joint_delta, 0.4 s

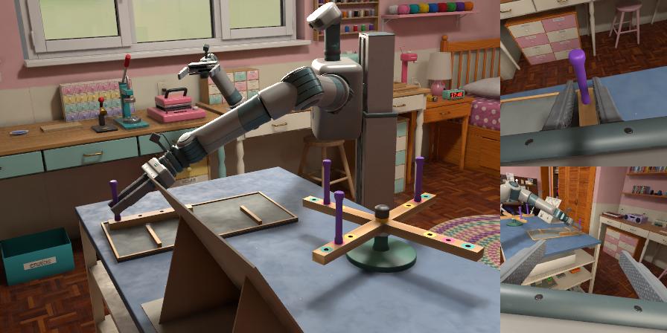R joints 52 29 -2 100 -71 85 -26, 617 -166 292, 13 99 -10, 99 -13 -5, 128. L joints -47 111 18 80 35 -21 -93, 714 787 66, 77 39 -50, 45 -89 0, 32. Torso joints 518. Base. Camera 292 2027 548, 5 -95 -29, -100 -4 -4

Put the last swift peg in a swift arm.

L491499508498489497505468 B500500500
